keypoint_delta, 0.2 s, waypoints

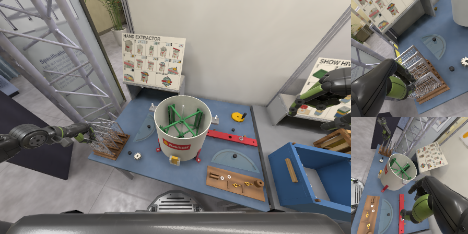R 305 203 167, 0 100 0, -76 0 64, 30, tips 15 16 124, 15 78 125, 6 44 74, -10 40 66, -21 39 59. L -419 519 288, 1 100 0, -25 0 -97, 0, tips 15 -36 124, 24 -50 125, 5 -50 125, -10 -40 60, -21 -40 54. Base. Camera 1395, 0 77 64, 100 0 0

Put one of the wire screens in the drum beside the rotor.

R500500500504500497497500503t500499500i500501500m500500500l500500500 L501488500t502481493i497509497m501508496r500500499l500499498 B500500500
